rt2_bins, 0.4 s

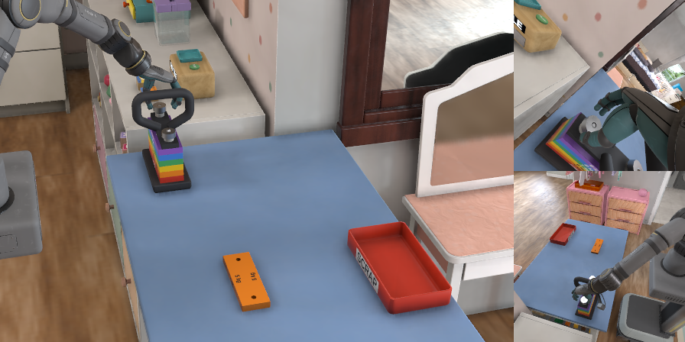R 489 334 153, 0 0 -100, 100 -1 0, 44, tips 15 11 105, 20 67 105, 5 67 105. Base. Camera 201 -1485 1081, 24 82 -52, 96 -27 2

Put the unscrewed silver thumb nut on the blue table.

0 125 129 129 128 128 128 124 128 129 128 128 128 128 128 128 128 128 128 128
